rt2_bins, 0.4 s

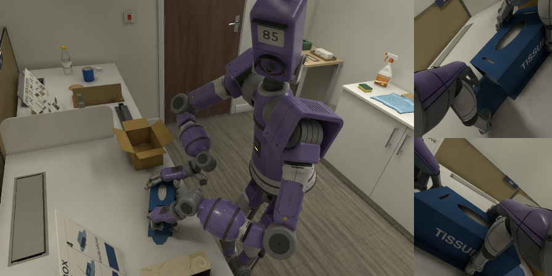R 387 -77 868, 36 -7 -93, 91 -19 37, 96, tips 16 -12 123, 21 114 120, 4 105 125, -13 105 122. L 414 87 845, 0 -1 -100, -83 55 0, 34, tips 15 -14 108, 15 -81 109, 6 -43 74, -10 -40 66. Base. Camera 539 805 1769, -28 -77 -57, -95 29 8

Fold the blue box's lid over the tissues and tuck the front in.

0 128 128 128 128 128 128 23 122 128 127 129 127 128 127 129 128 130 127 127 120 121 172 120 118 87 175 129 126 127 129 131 127 128 128 128 128 128 128 128 128 128
